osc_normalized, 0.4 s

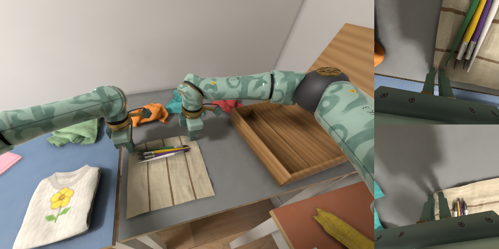R 549 -128 13, 1 0 -100, -100 2 -1, 10. L 553 98 13, 0 0 -100, -100 2 0, 10. Base. Head -14 46. Camera 196 -20 457, 68 -17 -72, -25 -97 0

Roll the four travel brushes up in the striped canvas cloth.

[-0.026, 0.000, 0.000, 0.004, -0.002, -0.001, 1.00, -0.026, 0.000, 0.000, -0.003, -0.002, 0.000, 1.00, 0.000, 0.000, 0.000, 0.000, 0.000]
